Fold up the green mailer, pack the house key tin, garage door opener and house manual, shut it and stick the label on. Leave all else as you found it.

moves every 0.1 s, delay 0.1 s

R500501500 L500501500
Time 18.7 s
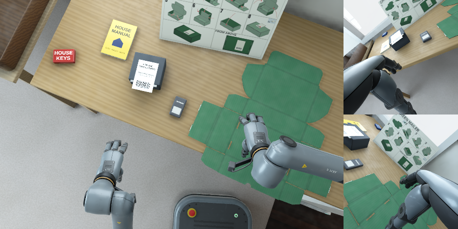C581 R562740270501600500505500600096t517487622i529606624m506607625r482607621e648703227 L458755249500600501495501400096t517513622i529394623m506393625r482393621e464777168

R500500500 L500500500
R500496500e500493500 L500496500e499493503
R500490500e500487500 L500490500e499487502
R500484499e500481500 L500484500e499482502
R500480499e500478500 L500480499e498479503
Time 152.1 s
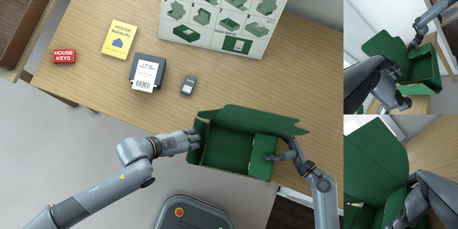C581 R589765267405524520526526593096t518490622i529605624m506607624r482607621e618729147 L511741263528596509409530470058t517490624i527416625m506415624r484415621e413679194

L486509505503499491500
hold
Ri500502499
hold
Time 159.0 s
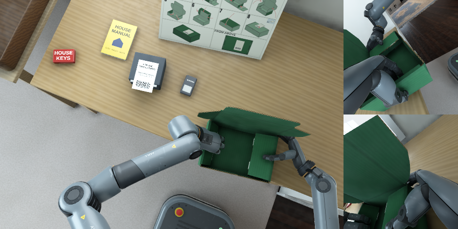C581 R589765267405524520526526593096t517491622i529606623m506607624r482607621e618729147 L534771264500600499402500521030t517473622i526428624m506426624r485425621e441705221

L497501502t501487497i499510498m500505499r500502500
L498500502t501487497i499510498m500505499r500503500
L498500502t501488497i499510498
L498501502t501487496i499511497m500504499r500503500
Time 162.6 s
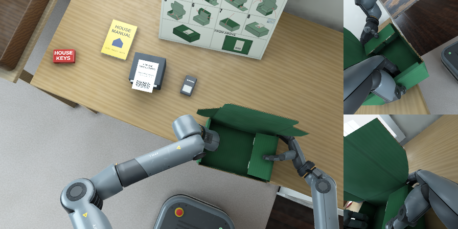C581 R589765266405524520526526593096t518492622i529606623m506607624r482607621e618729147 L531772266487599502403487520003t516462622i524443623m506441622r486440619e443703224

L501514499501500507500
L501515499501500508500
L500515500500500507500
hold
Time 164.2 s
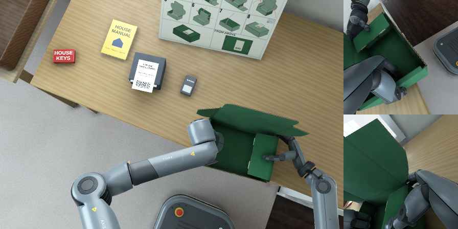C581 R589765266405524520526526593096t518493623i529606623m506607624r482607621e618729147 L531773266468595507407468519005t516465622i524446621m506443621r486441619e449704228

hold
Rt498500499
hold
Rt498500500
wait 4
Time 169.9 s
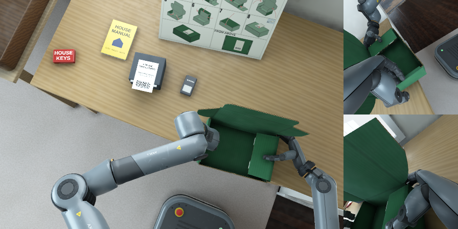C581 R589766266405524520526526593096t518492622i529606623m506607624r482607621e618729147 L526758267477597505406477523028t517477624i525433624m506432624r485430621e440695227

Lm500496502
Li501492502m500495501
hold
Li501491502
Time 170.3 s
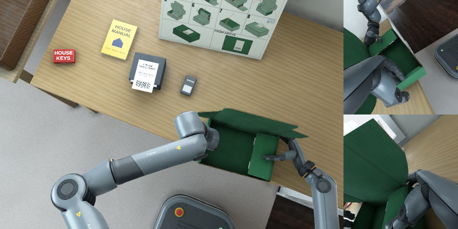C581 R589766266405524520526526593096t518492622i529606623m506607624r482607621e618729147 L526757267477597505406477523029t517477624i525432624m506430624r485430621e440694227

hold
Rt497500500 Li501491501
hold
Li501490501
hold
Li501490502m500497502
Li501490502
hold
Rt498500500 Li501489501
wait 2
Li501489502
Li501489502
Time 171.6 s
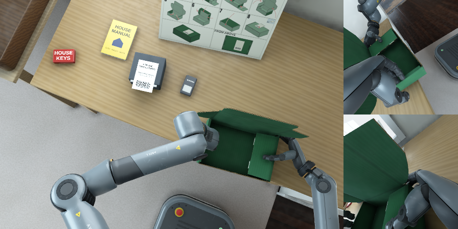C581 R589765266405524520526526593096t517492622i529606623m506607624r482607621e618729147 L526757267477597505406477523030t517477624i526431625m506429625r485430621e440694227

Lm500498501
hold
Li501488502
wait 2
R504499506495496504500t499512503i499490502m500495500r500495500
R508496510490492509500t499516502i499485502m500489500r501490500 Lm500499501
R513494511490490510500t500516501i499485501m500488500r501488500 Li501487501
R517496507492488508500i499489500m500488500r501488500 Lm500499500
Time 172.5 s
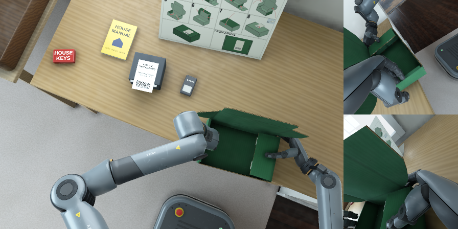C581 R590764268403519513519535592083t517499624i528597625m506602624r483601621e620726153 L526757267477597505405477523030t517477624i526431625m506429625r485430621e440694227

R521496502496489505500t499501499i500496499m500488500r501488500
R523497499500492500500t499502500i500496500m500494500r500495500 Lm500499500
R522500495503498493500i500497500m500495500r500502500
R520501492506504487500t500507500i500495500m500499500r500499500
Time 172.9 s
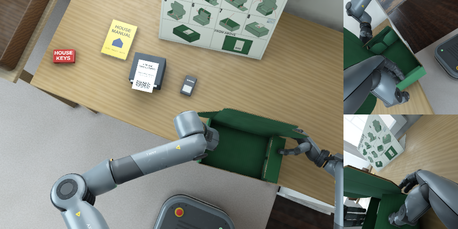C581 R599761268401513497502542591064t517507624i527587624m506588624r484588621e623720164 L526757267477597505406477523030t517477624i526431624m506429625r485430621e440694227

R519500488509507485500t501521498i499488500m500494500r500497500
R518499487510508486500t502533494i499481498m500490499r500495500 Li501486502
R517498483510508486500t499494500i500503500m500499500r500496500
R515497480510507486500t499482501
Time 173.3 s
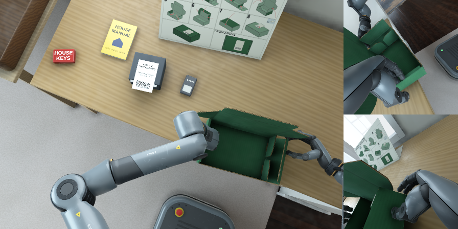C581 R607761263406533508518528594035t518526622i526574624m506583624r484587621e627722151 L526757267477597505406477523030t517477624i526431624m506429625r485430621e440694227

R513497480510505487500t499479502i501513500 Lm500500501
R510497483510502487500i500505500 Li501486501
R506498488510498487500i500501500e504497479 Lm500501500
R503499491510495487500
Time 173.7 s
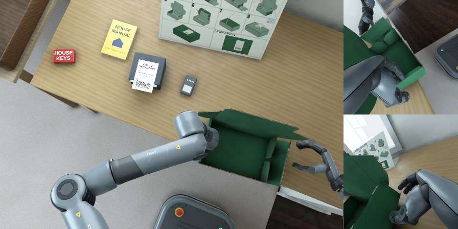C581 R613759255415549521528508596058t517510623i527585624m506584624r484584621e629723135 L526757267477597505406477523030t517477624i526430625m506429625r485430621e440694227

R501500493509493487500
R500500494509492486500
R500499494510492486500
R500499493510492486500 Li501486502
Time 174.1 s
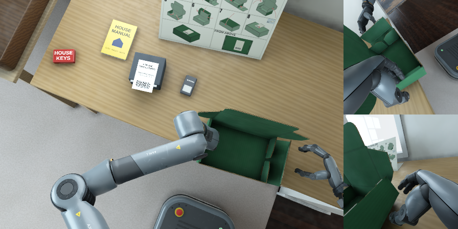C581 R614759251425562522519488598058t517509623i527584625m506584624r484584621e630722130 L526757267477597505406477523030t517477624i526430624m506430625r485430621e440694227

R501500493509492486500
R501500494509492486500
R500500493509492486500
R500500493509492486500
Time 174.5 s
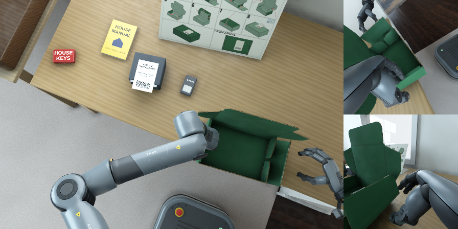C581 R615758247438575524500469595058t517509623i527584625m506584624r484584621e630721125 L526757267477597505406477523030t517477624i526430624m506430625r485430621e440694227

R500500493509492486500
R500500493509492486500
R500500493510492486500
R500500493510492486500
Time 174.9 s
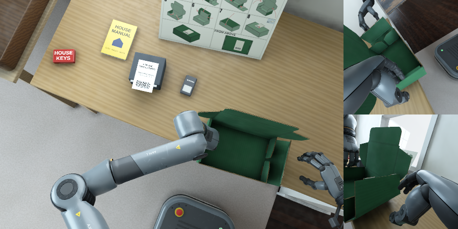C581 R615757244450582529484459590058t517509623i527584625m506584624r484584621e631720122 L526757267477597505406477523030t517477624i526430624m506430625r485430621e440694227

R500500493509492487500
R500501493509492487500
R500501492509492486500
R500500493508493487500
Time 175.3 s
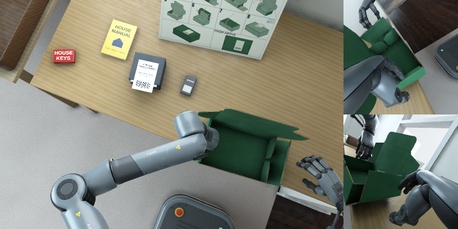C581 R615756240466586538462451578058t517509623i527584625m506584624r484584621e630719117 L526757267477597505406477523030t517477624i526430624m506430625r485430621e440694227

R500501496505496492500
hold
Li501486502
hold
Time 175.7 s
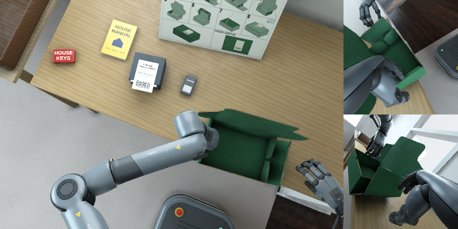C581 R615756238473587542453450572058t517509623i527584625m506584624r484584621e630719115 L526757267477597505406477523030t517477624i526430625m506430625r485430621e440694227

R497502502
R479502505
R462501508
R464498509500494500500
R477495510499487499500
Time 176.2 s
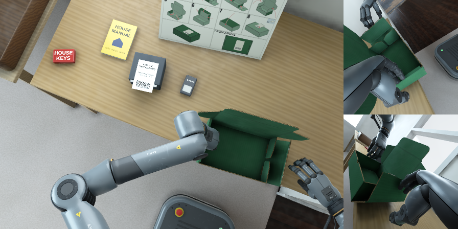C581 R607756239472587541453450573058t517509623i527584625m506584624r484584621e628720116 L526757267477597505406477523030t517477624i526431625m506430625r485430621e440694227

R488495510498483498500
R492497510498482498500
R490499510497483498500
R485500511496485497500
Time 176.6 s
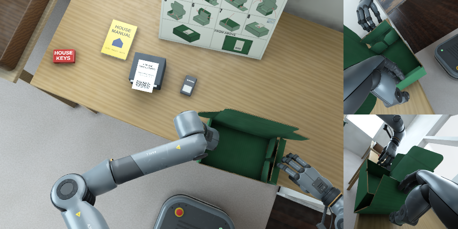C581 R599753242466588533436453561058t517509623i527584625m506584624r484584621e633719126 L526757267477597505406477523030t517477624i526430625m506430625r485430621e440694227

R479502512496487495500
R476503512496489494500 Li501485501
R481501511495489492500
R488499509494488491500
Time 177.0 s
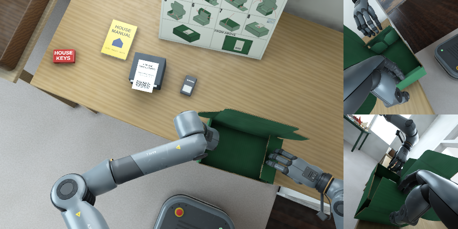C581 R590754247468593519420462548058t517509623i527584625m506584624r484584621e635717143 L526757267477597505406477523030t517477624i526430625m506430625r485430621e440694227

R493501508494488489500
R493505508494490487500
R491513508493491485500
R489521508494492485500
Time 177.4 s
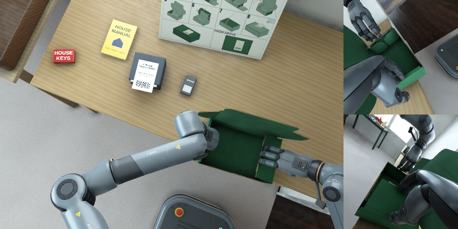C581 R587754249480598508410479537058t517509623i527584625m506584624r484584621e636714153 L526757267477597505406477523030t517477624i526430625m506430625r485430621e440694227

R491527507496493488500
R495530505497495491500
R499534501
R502542499499499500500t497504501
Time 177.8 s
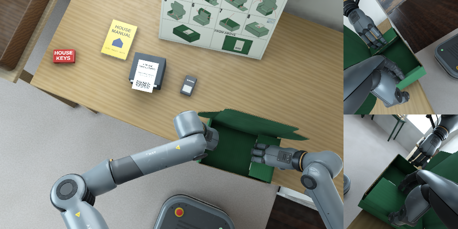C581 R584761251500600501404499528062t519506623i527584625m506584624r484584621e634712163 L526757267477597506405477523031t517477624i526429625m506430625r485430621e440694228

R502504504499500500500t497506501 L502504505499500500500
R503504505t496507501 Li501488501
Rt499506501m500499501 L503505506i501490501
Rt498507500 Li501492501
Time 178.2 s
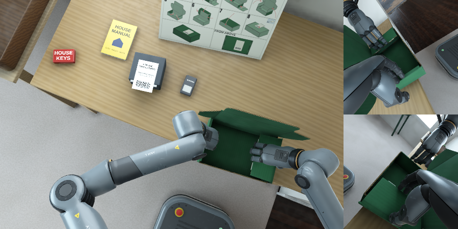C581 R584761252506600500404505528063t518505623i527584625m506585624r484584621e634711165 L526757268478597505405477523033t517477624i526425625m506430625r485430621e440694227

Rt497510500 Li501493501
Rt498511500 L501506500i500495501
Rt499511500 Li500496500
Rt499512500 Li500497500
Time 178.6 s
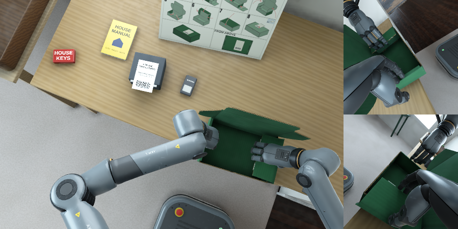C581 R584761252505600500404504528063t517504623i527584625m506584625r484584621e634711165 L526756268478597505405477522033t517477624i526425626m506430625r485430621e440694228

Rt499510500i500502500m500503499r500502500 L500506500500500501500i500497500
R499505501t498504501i501508500m500509499r499509500 Li500498500
R500502501t498503501i501508500m500509499r499511500 Li500499500
R503501499t498502501m500506500r499508500
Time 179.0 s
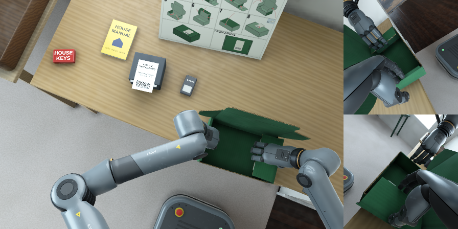C581 R584760252504600500404504528066t517505623i527587625m506588624r484588621e634711165 L526757268478597506405477522032t517477624i526426625m506430625r485430621e440694228

R506502496t499501501r500501500 Li500499501
R508503495 Li500500501
R509503495t501500500
R509503495t502500500r500499500
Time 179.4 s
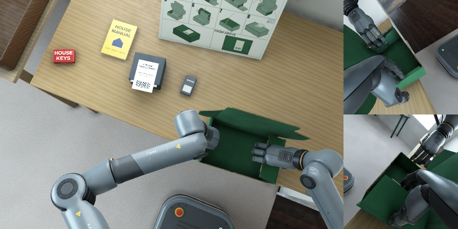C581 R587760251503600500404503528073t514503624i528592625m506594624r483594621e635711163 L526757268478597505405477522031t517477624i526428625m506430625r485430621e440694228

R509504495500500502500t502500500 Li500500499
R510504496500500503500t502499500
R510503497500500503500 Li500501500
R507503498t502499499
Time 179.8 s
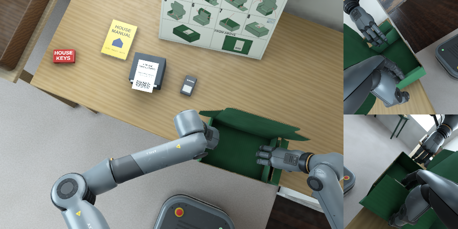C581 R591761249501600500404501527074t516502624i528592625m506594624r483593621e637711160 L526757268477597505405477522031t517477624i526429625m506430625r485430621e440694228

R503502499500500501500t501499499
hold
hold
hold
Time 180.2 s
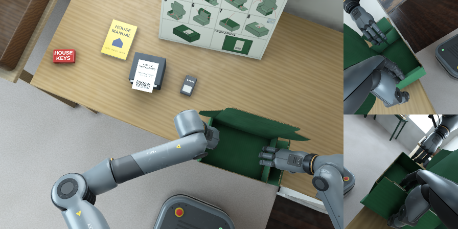C581 R593761248499600500404499527075t517501623i528592625m506594624r483593621e637711159 L526757268477597505405477522030t517477624i526430625m506430625r485430621e440694228

L500503500i500499500
hold
R499500499
Li500498500
Lm500499500
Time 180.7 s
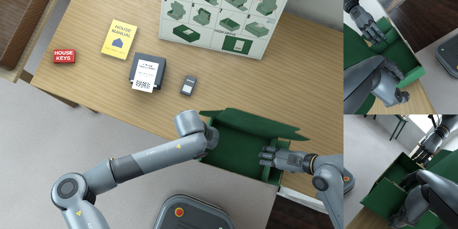C581 R592761248499600500404499528075t517501623i528592625m506594624r483593621e637711159 L526757268477597505405476522029t517477624i526431625m506430625r485430621e440694228

hold
Li500498500
R500498500t500505500i500496500m500496500r500497500 Lm500499500
R500486499500501500500t500507500i499494500m500495500r500495500 L500500500i500497500
R501473498500503500500t499507500m500495500r500495500 L501499500500501500500
R502468497501506502500t499505500i500495500m500495500r500495500 L503500500500503501500i500498501
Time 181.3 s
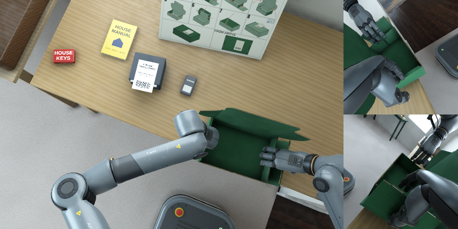C581 R592758248499600500404499528068t517505623i527589625m506590624r483591621e638710158 L526757268477597505405476523030t517477624i526430624m506430624r485430621e440694228

R505470494502510505500t500501500i500499500m500499500r500495500 L504502500500505501500
R509477492504513508500t500507500i500496500m500498500 L503504500500504501500i500500501
R513486490505515509500t500501500i500499500m500497500 L502506500500502501500
R517496489505515509500t500505500i500496500m500498500 L501507500
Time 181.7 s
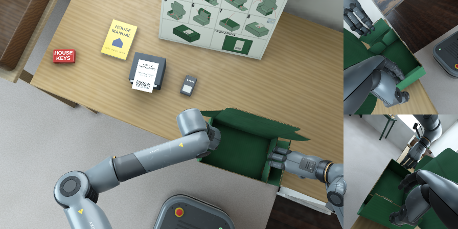C581 R594745246493600504409492541060t517510623i527585625m506587624r484585621e642708151 L527757268476597507407476528030t517477624i525431625m506430624r485430621e442695229

R520502490505515508500t500498500i500501500m500498500 L500508500i500496500
R521505490505516508500i500501500 L499509501m500499501
R520507490506515509500i500501500 L498510501i501493501
R515513492508512510500 L498510501500500501500m500497502
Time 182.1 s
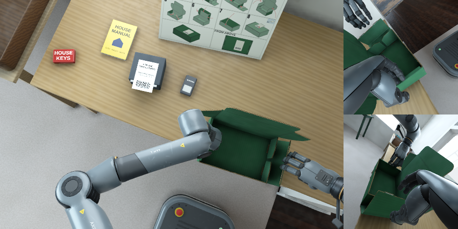C581 R602743241482597515423477560056t517511623i527584625m506584625r484584621e642710134 L528758268477597507407476528027t517477624i525434623m506432623r485430621e443695229

R511519495509510510500 L498511501i501491502
R507526497511508511500 Li501490502m500496502
R503530499512505511500 Lm500495502
R498528502511502511500 Li501488503m500494503
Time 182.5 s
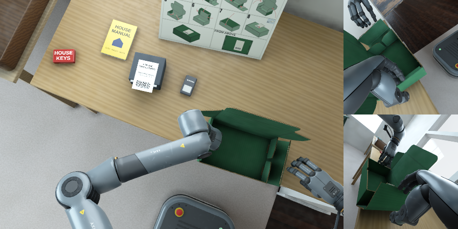C581 R606750238470590532439456566057t517510623i527584625m506584625r484584621e636716121 L528758268477597507407476529026t517477624i525435623m506433623r485430621e443695229

R494523505511499510500 Li501487503
R490518507510496509500 Li501486503m500493503
R487514509508494508500
R484511510506493506500 Li501485502m500493503
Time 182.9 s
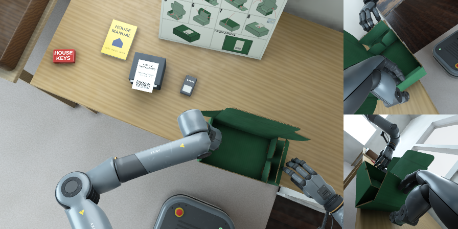C581 R603759240457578546447437557057t517510623i527584625m506584625r484584621e625724121 L528758268477597507407476529027t517477624i525434624m506432624r485430621e442695229

R483508510505492504500 Li501485502
R483506510503491503500 Li501484502m500492503
R483504510501490502500 Li502483502
R483503510500490501500
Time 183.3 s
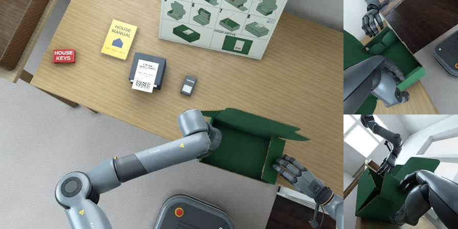C581 R595761243444570545446428543057t517510623i527584625m506584625r484584621e621728131 L528757268477597507407476529028t517477624i525433624m506431624r485430621e442695229

R485502510500492501500 Li502482502
R491502507500495500500 Lm500492502
Li502481502
hold
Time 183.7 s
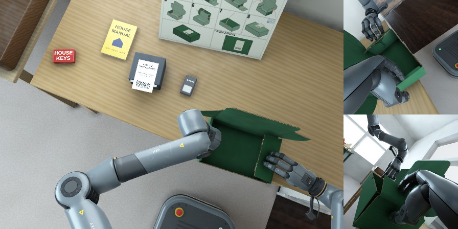C581 R589761246440569540442428537058t517510623i527584625m506584625r484584621e621728136 L528757268477597507407476529028t517477624i525433624m506431624r485430621e442695229

Li502481502
Li502480502
Lm500492502
R501503503t500499501i500500501
R501504504 Li502479501
hold
